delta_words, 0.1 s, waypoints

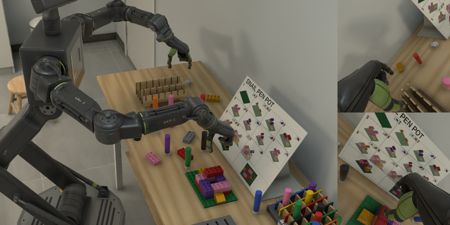R 199 1008 1338, 2 100 -1, 92 -1 38, 34, tips 15 12 125, 15 79 125, 7 43 74, -10 40 66, -22 39 60. L 65 961 1882, -1 100 0, -100 -1 5, 50, tips 15 -3 125, 15 -92 125, 7 -44 74, -10 -41 66, -21 -39 60. Base. Camera 1143, 1 54 84, 100 -2 0

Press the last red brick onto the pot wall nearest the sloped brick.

R left 22 up 7 away 21 ccw 2 close 1t500500500i500501500m500500500r500501499l500500500 L right 1 tipaway 1t500500500i500499500m500500500l499500500 B500500500
